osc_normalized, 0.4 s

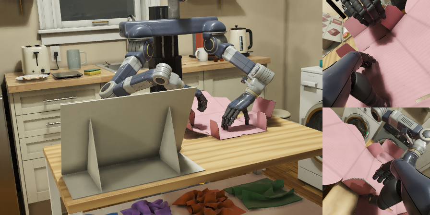R 438 -111 79, -8 21 -97, 2 98 21, 37, tips 15 21 125, 21 73 125, 4 73 126, -13 73 121, -27 75 109. L 534 36 16, -8 -4 -100, 1 100 -4, 96, tips 14 10 122, 21 -105 124, 4 -107 126, -12 -107 122, -28 -104 102. Base. Camera 1920 -873 494, -90 37 -23, 39 92 -5

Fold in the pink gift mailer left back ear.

[0.347, -0.008, 0.242, -0.062, -0.009, -0.001, 0.24, 0.000, 0.000, 0.000, 0.000, 0.000, 0.000, 0.000, 0.000, 0.000, 0.000, 0.000, 0.000, 0.000, 0.000, 0.000, -0.092, 0.006, 0.098, -0.003, -0.127, 0.009, -1.00, 0.014, 0.028, 0.000, 0.000, 0.000, 0.000, -0.002, -0.031, -0.007, 0.000, 0.000, 0.000, 0.000, 0.000, 0.000, 0.000, 0.000, 0.000]
